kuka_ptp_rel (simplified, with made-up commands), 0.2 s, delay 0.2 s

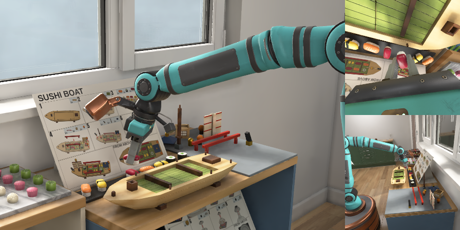R joints -19 6 105 6 54 -21, 710 241 95, 22 16 -96, -60 80 -1, 24. Camera -448 1062 596, 74 -62 -25, -64 -77 2

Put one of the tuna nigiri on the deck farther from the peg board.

PTP_REL {A1 1.51, A2 -1.82, A3 1.64, A4 2.69, A5 3.46, A6 -15.89}
GRIP(22.3)
